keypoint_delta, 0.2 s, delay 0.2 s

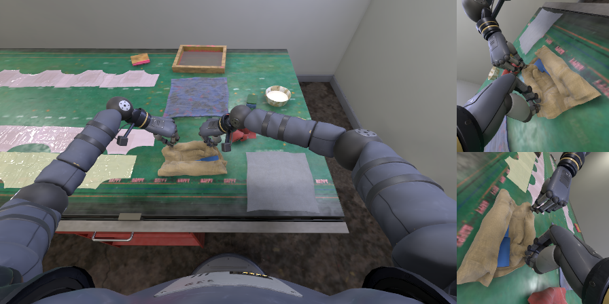R -72 592 457, -3 99 16, -96 -7 25, 0, tips 17 32 124, 24 44 124, 5 42 123, -10 43 56, -22 42 51. L -223 585 451, 3 99 15, -100 3 2, 0, tips 16 -33 123, 24 -45 124, 6 -42 123, -10 -43 56, -22 -42 51. Base. Head 0 55. Camera 1501, 0 82 57, 100 0 0

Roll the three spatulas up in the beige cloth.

R502497473500493530499492528t500518493i497493497m500495497r500500500l500500500 L498495471501493530501493531t501484494i497507497m499506496r500500500l500500500 B500500500
